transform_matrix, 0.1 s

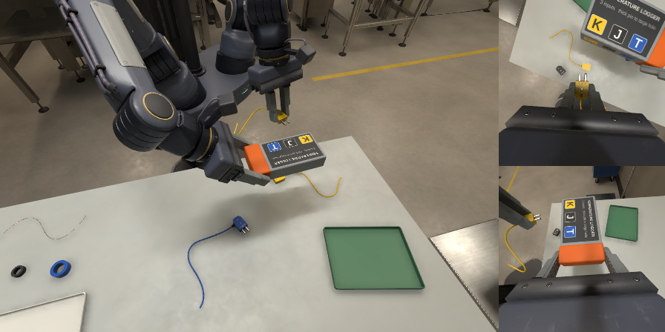R 519 -312 198, 41 60 -69, 83 -56 0, 79. L 473 -160 202, 25 -8 -97, -31 -95 0, 24. Camera 705 -552 575, -40 47 -79, 78 63 -2
right matrix: 0.388 0.827 0.407 0.519 0.572 -0.562 0.597 -0.312 0.723 0.001 -0.691 0.198; gripper: 0.079
left matrix: 0.919 -0.307 0.246 0.473 -0.297 -0.952 -0.078 -0.160 0.258 -0.001 -0.966 0.202; gripper: 0.024

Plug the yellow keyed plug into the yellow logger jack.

right matrix: 0.385 0.828 0.409 0.516 0.566 -0.561 0.604 -0.301 0.729 -0.001 -0.685 0.209; gripper: 0.069
left matrix: 0.846 -0.483 0.226 0.485 -0.467 -0.876 -0.123 -0.146 0.257 -0.001 -0.966 0.213; gripper: 0.001
